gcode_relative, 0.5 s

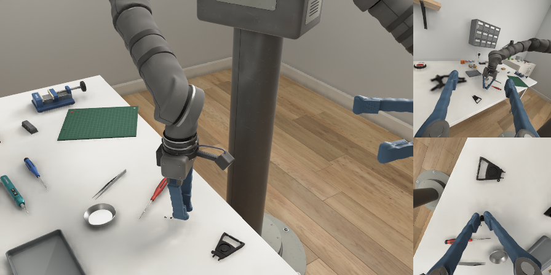R 562 121 796, 1 0 -100, 95 30 1, 9. L 468 429 1056, 52 -85 -11, -85 -52 5, 117. Camera 1062 500 1385, -70 -45 -55, -54 84 1

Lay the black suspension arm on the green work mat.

T1 G91 G1 X-41.5 Y20.0 Z27.6 A24.2 B9.6 C-2.8 S5.1
T2 G91 G1 X12.7 Y-32.2 Z-43.9 A23.6 B12.2 C12.9 S67.7
